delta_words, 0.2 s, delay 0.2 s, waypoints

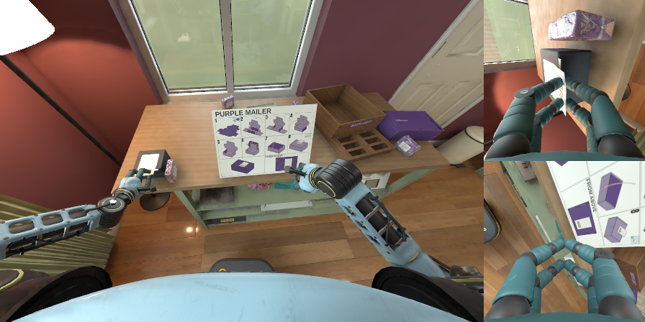R 210 501 284, 0 86 50, 29 -48 83, 0, tips 19 -6 130, 19 7 130, -19 6 130, -19 -7 130. L -402 576 340, -9 50 86, 5 87 -50, 0, tips 18 6 132, 19 -10 131, -19 -8 132, -19 7 132. Base. Head 0 54. Camera 1476, 0 81 58, 100 0 0

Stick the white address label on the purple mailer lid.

R right 0 tipaway 0 open 1t500503499i500496499m500496499r500503499 L up 4 near 5 tipaway 0t500484491i500522488m500524486r500478487 B500501500 E497499
